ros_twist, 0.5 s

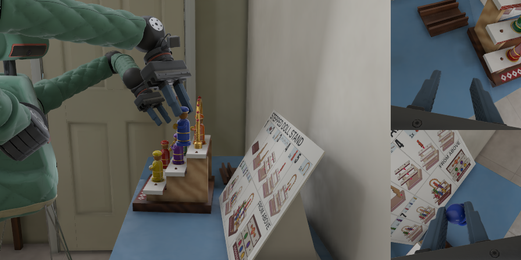R 436 -630 318, 23 -51 -83, -91 -41 0, 25. L 561 -106 185, 36 -58 -73, -85 -52 0, 44. Camera 119 -1446 468, 38 90 -22, 92 -39 -1

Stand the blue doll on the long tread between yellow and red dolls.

right_twist: {linear: {x: 0.019, y: 0.229, z: 0.010}, angular: {x: 0.00, y: -0.01, z: -0.39}}
right_gripper: {position: 0.018}
left_twist: {linear: {x: 0.000, y: 0.002, z: 0.000}, angular: {x: 0.00, y: 0.00, z: 0.00}}
left_gripper: {position: 0.044}
